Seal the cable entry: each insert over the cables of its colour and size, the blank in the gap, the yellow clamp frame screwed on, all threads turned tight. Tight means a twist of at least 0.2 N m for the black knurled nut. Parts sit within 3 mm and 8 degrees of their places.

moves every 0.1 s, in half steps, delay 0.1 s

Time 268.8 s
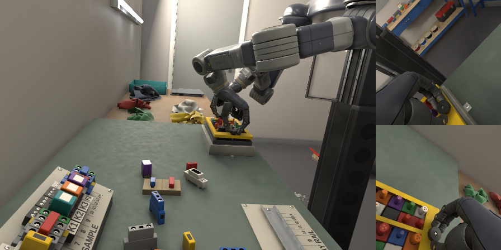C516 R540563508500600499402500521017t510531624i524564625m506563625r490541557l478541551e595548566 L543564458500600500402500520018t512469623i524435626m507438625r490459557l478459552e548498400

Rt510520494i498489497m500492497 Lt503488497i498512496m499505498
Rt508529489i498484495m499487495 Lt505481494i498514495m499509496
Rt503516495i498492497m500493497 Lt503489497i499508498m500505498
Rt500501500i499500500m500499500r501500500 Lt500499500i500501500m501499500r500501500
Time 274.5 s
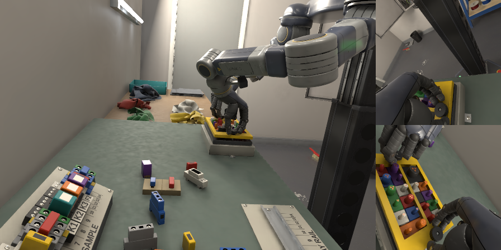C516 R540564508500600501432501427027t515525624i523567625m506568625r490540566l478539559e587516599 L543563457500600500431500427027t515475624i523432626m507434624r490460566l478461560e565504379

R497496500497454500500i500502501 L498502503502454501500m499497501
Rt500501500 L500502503500486500500t500499500
Ri500501500 Lm500496501
Rt500507500i500494500m500496501 Lt500494500i500505500m500503501
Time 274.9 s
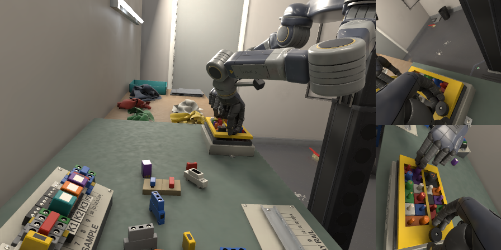C516 R539563508500600500448500415028t515525625i523568626m506568625r490540566l478539559e584507602 L542563458500600500448500415027t515475624i523432626m506434624r490460566l478461560e570505375

hold
R503500500m500496500 Lt500495500i500505500m500503501
Rt501507498i500497499m500498499 Lt501486496i499507498m500505498r500500499l501500499
Rt502517494i499493497m500494497r500500498l501500498 Lt504466485i498516494m499513493r500500497l501499498
Rt502520493i499492497m500493497r500500497 Lt506456476i497521490m499518489l501500497
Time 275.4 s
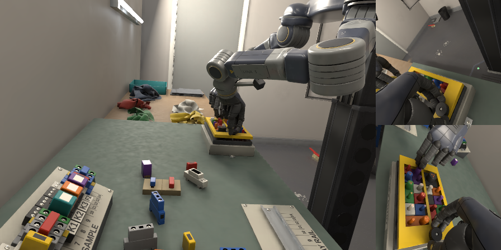C516 R540563508500600500448500415020t515529625i524563626m506565625r490540566l478539559e584507602 L543564458500600500448500415019t515471624i523437626m506438625r490460565l479461559e570505375

R503500500500510500500t502520493i498492497m500492497l501501497 L502500501500512500500t505464483i498517493m500514492r500500497l501500497
R503500500500544500500t503528489i498487496m500488495r500500497 L503500502500546500500t504471488i497514495m501511495r500500497l501500497
R501500498500578500500t504533485i497485494m499486493r500500497l501500498 L504498501500576500500t504470486i497516494m501512495r500500497e437482550
R500498500500596503500t505533485m499484492l500500498e540628427 L504500501500596500500t501471487i497515494m500511495r500500497l500500498
